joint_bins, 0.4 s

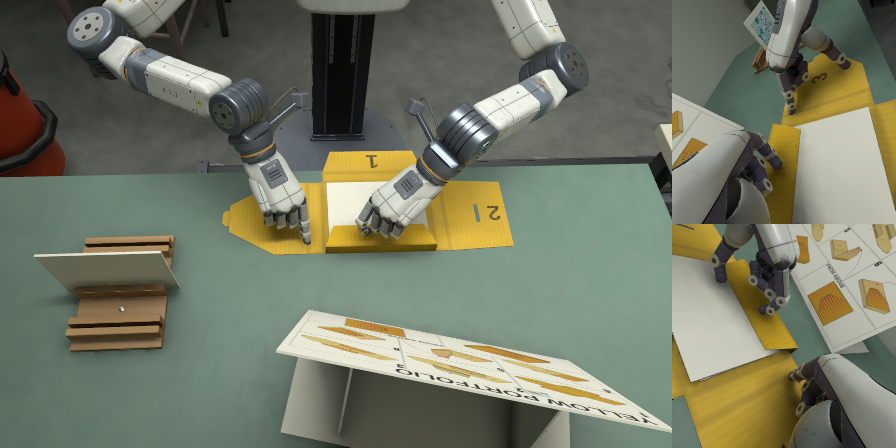R joints 62 46 -65 107 58 -66 25, 566 -141 10, 0 -1 -100, 85 53 0, 74, tips 15 -13 122, 15 107 123, 6 44 74, -10 40 67, -21 39 60. L joints 59 27 -55 90 69 -68 -11, 595 29 21, 4 -6 -100, -48 87 -7, 40, tips 15 -8 117, 15 -84 117, 6 -43 74, -10 -40 66, -21 -39 60. Torso joints 565. Camera 1067 -108 832, -50 5 -86, 5 100 3

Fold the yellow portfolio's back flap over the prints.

128 128 128 128 128 128 128 155 129 128 128 128 128 128 128 128 128 128 128 128 128 128 128 131 122 133 102 154 128 81 109 128 128 128 128 128 128 128 128 128 128 128 128 128 128 128 128
